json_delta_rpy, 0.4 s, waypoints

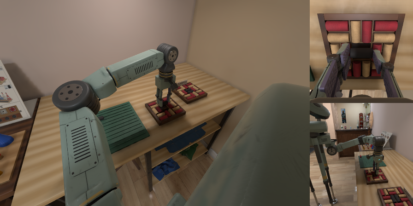R 542 -442 68, 0 0 -100, -26 -97 0, 43. Base. Camera 217 -59 474, 55 -53 -65, -70 -72 0

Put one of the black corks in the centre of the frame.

{"arm": {"position": {"x": 0.6, "y": 0.7, "z": -17.4}, "grip": 0.32}, "base": {"forward": 0.0, "left": 0.3, "turn_left": 0.0}}
